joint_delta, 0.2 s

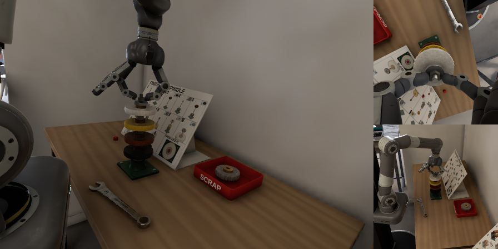R joints -38 6 10 107 -21 82 -146, 354 340 245, -6 1 -100, -98 18 6, 24, tips 0 -25 157, 30 124 157, 0 22 160, -30 124 157. Torso joints 630. Camera 199 -324 374, 42 86 -28, 91 -41 11

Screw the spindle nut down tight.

R502501503498497503466490t500505501i500500500m500495500r500500500
